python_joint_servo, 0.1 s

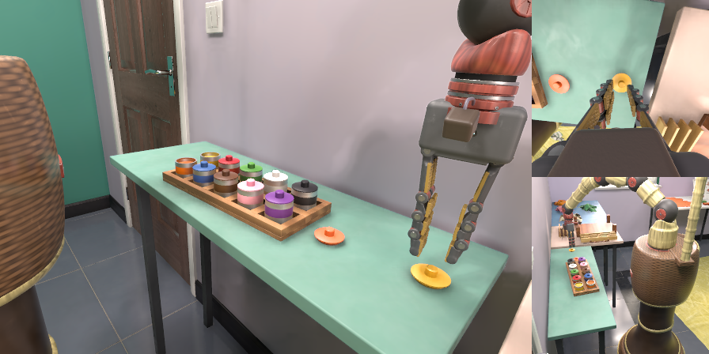R joints 42 54 26 53 0 48 -59, 580 -501 61, -1 1 -100, 28 -96 -1, 28. Torso joints 330. Camera 184 -646 275, 56 75 -35, 81 -59 4
arm.servo_j([0.741, 0.937, 0.450, 0.926, 0.005, 0.834, -1.026])
arm.gripper.move(0.028)
torso.move(0.330)

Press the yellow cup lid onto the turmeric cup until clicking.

arm.servo_j([0.741, 0.944, 0.456, 0.924, 0.001, 0.813, -1.023])
